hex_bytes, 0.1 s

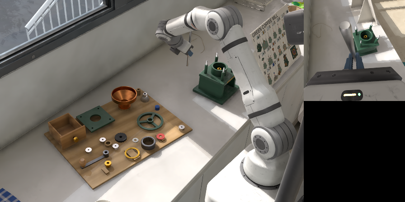R 183 988 1545, 51 74 44, 65 1 -76, 9. Base. Camera 1233, 1 64 77, 100 -2 0

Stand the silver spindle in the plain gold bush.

8C78928C17DB81A82CFFF800800800
